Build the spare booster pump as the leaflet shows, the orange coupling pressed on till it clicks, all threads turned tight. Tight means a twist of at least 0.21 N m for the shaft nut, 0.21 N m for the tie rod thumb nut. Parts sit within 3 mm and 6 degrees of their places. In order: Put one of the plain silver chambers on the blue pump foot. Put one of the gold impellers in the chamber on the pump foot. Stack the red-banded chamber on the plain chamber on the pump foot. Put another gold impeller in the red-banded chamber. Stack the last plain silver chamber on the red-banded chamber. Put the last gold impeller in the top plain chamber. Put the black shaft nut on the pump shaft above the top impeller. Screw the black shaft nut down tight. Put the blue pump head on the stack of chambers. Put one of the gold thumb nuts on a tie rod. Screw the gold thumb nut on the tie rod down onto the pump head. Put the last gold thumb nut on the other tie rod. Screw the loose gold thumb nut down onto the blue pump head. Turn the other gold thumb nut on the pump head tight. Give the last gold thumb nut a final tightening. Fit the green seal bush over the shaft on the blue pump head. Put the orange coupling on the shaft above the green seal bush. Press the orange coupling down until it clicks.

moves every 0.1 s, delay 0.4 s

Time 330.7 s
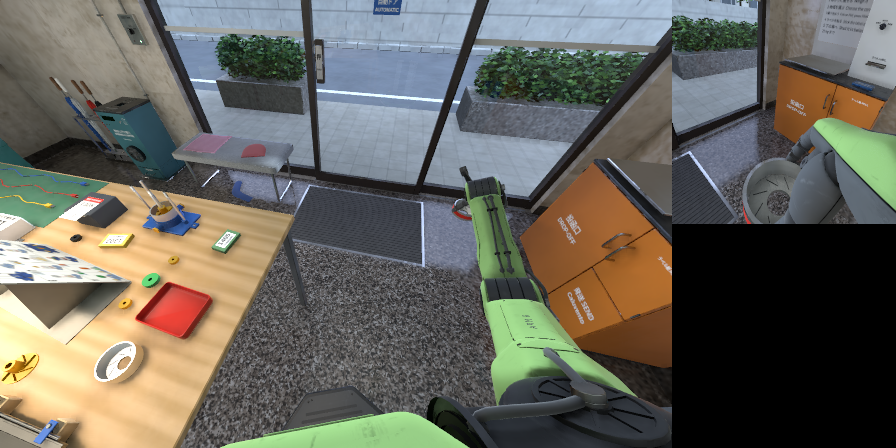C549 R612639392491590543598500521053t514501624i515593626m506545563r490543555e580607292 E492548

B532501538
B529501535
R500498499 B526501530
B523500526
B520500522
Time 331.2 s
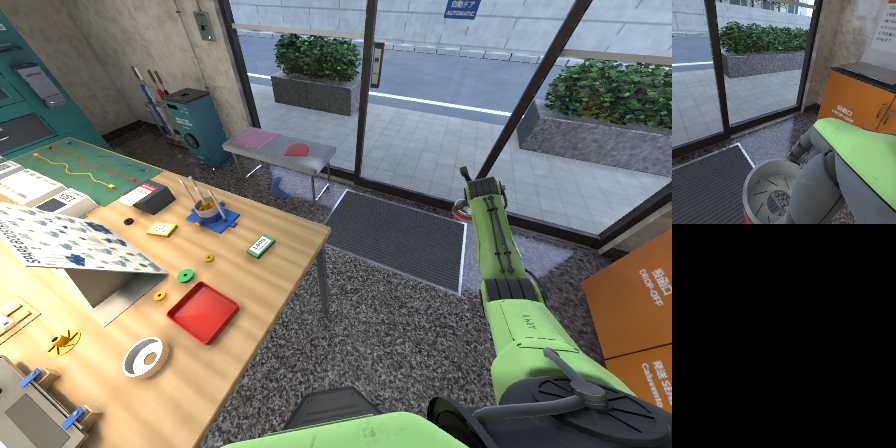C549 R612639392491590543598500521053t514501624i515593626m506545563r490543555e580607292 E492548

B517500520
B514500518
R500499498 B510500515
B507500511
B504500508
